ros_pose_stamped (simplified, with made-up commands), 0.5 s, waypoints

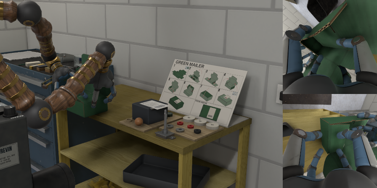R 728 -78 83, 13 49 -86, 65 61 45, 78, tips 0 -48 179, 45 0 177, 0 49 179, -49 0 179. L 744 111 49, 11 -74 -67, -11 66 -75, 73, tips 0 43 178, 91 5 181, 0 -50 179, -58 -15 181. Base. Camera -244 -1490 573, 64 72 -27, 74 -67 0
right_pose: {position: {x: 0.7284, y: -0.0785, z: 0.0831}, orientation: {x: -0.355, y: -0.897, z: -0.261, w: 0.031}}
right_gripper: {position: 0.0781}
right_thumb: {thumb_x: 0.0000, thumb_y: -0.0483, thumb_z: 0.1789}
right_index: {index_x: 0.0445, index_y: -0.0002, index_z: 0.1774}
right_middle: {middle_x: -0.0002, middle_y: 0.0494, middle_z: 0.1786}
right_ring: {ring_x: -0.0492, ring_y: -0.0004, ring_z: 0.1788}
left_pose: {position: {x: 0.7438, y: 0.1109, z: 0.0493}, orientation: {x: -0.074, y: 0.909, z: -0.408, w: 0.028}}
left_gripper: {position: 0.0735}
left_thumb: {thumb_x: 0.0000, thumb_y: 0.0428, thumb_z: 0.1783}
left_index: {index_x: 0.0915, index_y: 0.0051, index_z: 0.1811}
left_middle: {middle_x: -0.0004, middle_y: -0.0503, middle_z: 0.1786}
left_ring: {ring_x: -0.0581, ring_y: -0.0148, ring_z: 0.1813}
base: {forward: 0.0000, left: 0.0000, turn_left: 0.000}

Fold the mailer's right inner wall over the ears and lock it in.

right_pose: {position: {x: 0.7277, y: -0.0679, z: 0.0557}, orientation: {x: -0.375, y: -0.916, z: -0.140, w: 0.015}}
right_gripper: {position: 0.0624}
right_thumb: {thumb_x: 0.0000, thumb_y: -0.0386, thumb_z: 0.1788}
right_index: {index_x: 0.0398, index_y: -0.0001, index_z: 0.1788}
right_middle: {middle_x: -0.0002, middle_y: 0.0421, middle_z: 0.1786}
right_ring: {ring_x: -0.0399, ring_y: -0.0004, ring_z: 0.1788}
left_pose: {position: {x: 0.7445, y: 0.1107, z: 0.0465}, orientation: {x: -0.073, y: 0.909, z: -0.409, w: 0.031}}
left_gripper: {position: 0.0830}
left_thumb: {thumb_x: 0.0000, thumb_y: 0.0534, thumb_z: 0.1801}
left_index: {index_x: 0.0897, index_y: 0.0051, index_z: 0.1822}
left_middle: {middle_x: -0.0004, middle_y: -0.0502, middle_z: 0.1787}
left_ring: {ring_x: -0.0509, ring_y: -0.0167, ring_z: 0.1797}
base: {forward: 0.0001, left: 0.0001, turn_left: 0.000}
